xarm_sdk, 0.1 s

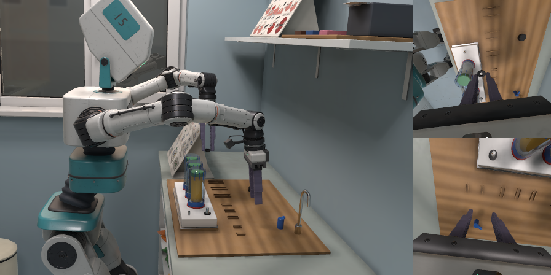R 577 -233 113, 11 0 -99, -1 100 0, 55. L 440 47 209, 3 -24 -97, 100 6 2, 23. Base. Camera 252 -1618 619, 11 97 -22, 99 -10 5
right.set_servo_cartesian([576.8, -233.2, 113.5, -180.0, 6.3, -179.4])
right.set_gripper_position(364)
left.set_servo_cartesian([440.5, 46.6, 208.9, 179.1, 14.2, 93.0])
left.set_gripper_position(150)
base.move(0.0, 0.0, 0.0)

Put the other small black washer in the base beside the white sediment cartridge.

right.set_servo_cartesian([621.8, -236.8, 93.3, -179.6, 8.0, -196.8])
left.set_servo_cartesian([405.9, 65.3, 218.0, 180.0, 20.1, 92.3])
left.set_gripper_position(120)
base.move(0.1, 0.1, 0.0)
